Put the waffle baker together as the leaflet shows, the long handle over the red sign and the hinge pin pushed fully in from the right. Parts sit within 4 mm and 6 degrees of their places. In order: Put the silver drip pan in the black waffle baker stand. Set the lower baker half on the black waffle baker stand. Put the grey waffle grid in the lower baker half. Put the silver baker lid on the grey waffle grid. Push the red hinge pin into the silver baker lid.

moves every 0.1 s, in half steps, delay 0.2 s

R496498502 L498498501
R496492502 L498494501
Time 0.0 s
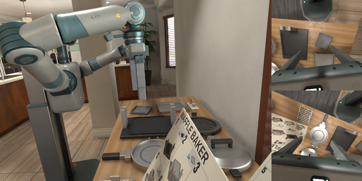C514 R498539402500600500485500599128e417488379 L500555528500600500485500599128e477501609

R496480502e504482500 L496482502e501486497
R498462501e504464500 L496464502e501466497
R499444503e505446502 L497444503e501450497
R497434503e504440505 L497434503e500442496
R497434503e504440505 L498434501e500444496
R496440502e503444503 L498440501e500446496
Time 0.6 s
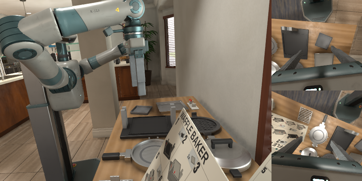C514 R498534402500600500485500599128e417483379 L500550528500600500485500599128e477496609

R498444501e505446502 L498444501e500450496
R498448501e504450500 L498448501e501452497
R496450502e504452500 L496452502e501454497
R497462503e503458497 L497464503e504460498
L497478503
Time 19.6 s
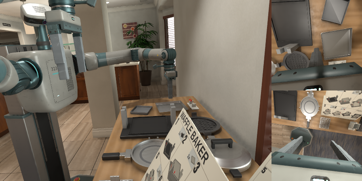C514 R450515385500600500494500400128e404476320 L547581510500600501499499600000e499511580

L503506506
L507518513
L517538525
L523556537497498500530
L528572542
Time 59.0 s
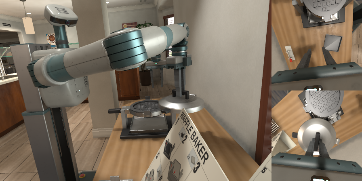C514 R543554438500600500574500567018e491498371 L531567535500600500400500508050e495506613

R433490574503544500500e515482531
R433492574502544499500e516480537
R433494574500544500500e518482539
R431494576500544500500e519482545
R431494576501544502500e520482549
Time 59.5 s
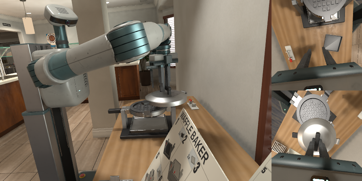C514 R529552454500600500593500538018e493493377 L531567535500600500400500508050e495506613

R433494572500544500500e519482548
R437498567500542500500e517480549
R445506558500534500500e516486543
R458512544501526502500e514498534
R474514528503516500500e511508522
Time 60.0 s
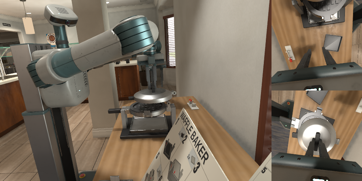C514 R515553470500600500600500505018e497489387 L531567536500600500400500508050e495506613

R485514513502510499500e506508513
R491508504500504500500e503506505
Re502504503
hold
hold
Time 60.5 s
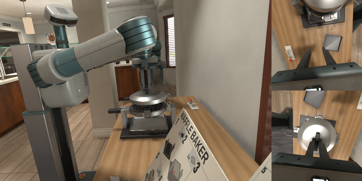C514 R509557476500600500600500492018e499489392 L531568536500600500400500508050e495506613

hold
hold
R498494497
hold
R497494495
R498492497
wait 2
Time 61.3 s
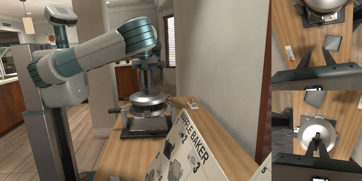C514 R509557476500600500600500492018e500489392 L531568536500600500400500508050e495506613

R497500500
R496510501500502500500
R496516501
R497516500
R498510501
R497502502
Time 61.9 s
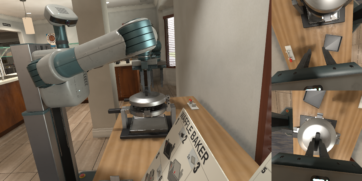C514 R509559476499600500600501491018e500491392 L531568536500600500400500508050e495506613

R496498505
R496496505
R497504502
R498512497
R497518495
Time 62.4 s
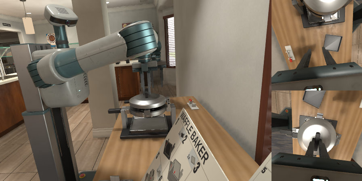C514 R509562477500600500600500491018e501492393 L531568536500600500400500508050e495506613

R498514497
R498506497
hold
hold
hold
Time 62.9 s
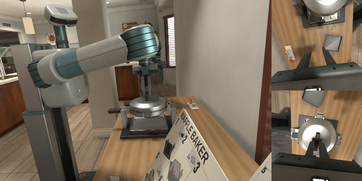C514 R509566477499600500600501491018e501495392 L531568536500600500400500508050e495506613

R497498500500500500522
hold
hold
hold
R498496497
